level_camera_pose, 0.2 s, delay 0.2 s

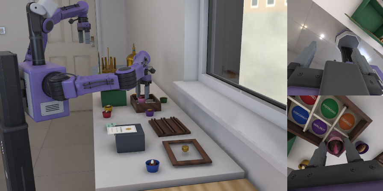R -15 424 1612, 0 100 0, 83 0 -55, 47. L -391 139 1964, 0 100 0, 56 0 -83, 94. Base. Camera 509, -1 25 97, 100 2 0
R496606653500600500583500445047 L402535741500600500556500417094 B500500500

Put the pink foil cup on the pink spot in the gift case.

R496615653500600500583500445044
